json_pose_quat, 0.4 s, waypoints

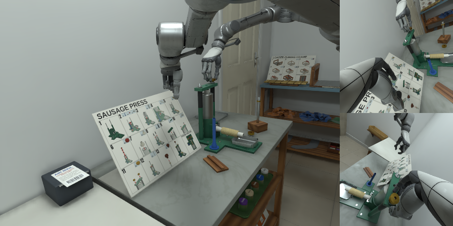R 646 -58 1035, 1 0 -100, 15 99 0, 38, tips 14 24 134, 25 78 136, 7 78 135, -11 43 71. L 593 301 1023, 0 0 -100, -71 71 0, 19, tips 16 -26 122, 17 -75 124, 7 -47 80, -11 -44 71. Base. Camera 109 899 1202, 63 -72 -30, -77 -64 -7
{"right": {"position": [0.646, -0.058, 1.035], "rotation": [0.004, 0.076, 0.997, 0.000], "gripper": 0.038, "thumb": [0.014, 0.024, 0.134], "index": [0.025, 0.078, 0.136], "middle": [0.007, 0.078, 0.135], "ring": [-0.011, 0.043, 0.071]}, "left": {"position": [0.593, 0.301, 1.023], "rotation": [0.002, 0.382, -0.924, 0.001], "gripper": 0.019, "thumb": [0.016, -0.026, 0.122], "index": [0.017, -0.075, 0.124], "middle": [0.007, -0.047, 0.080], "ring": [-0.011, -0.044, 0.071]}, "base": [0.000, 0.000, 0.000]}

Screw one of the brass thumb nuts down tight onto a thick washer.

{"right": {"position": [0.644, -0.056, 1.034], "rotation": [-0.002, -0.162, 0.987, 0.001]}, "left": {"position": [0.593, 0.303, 1.022], "gripper": 0.020}}
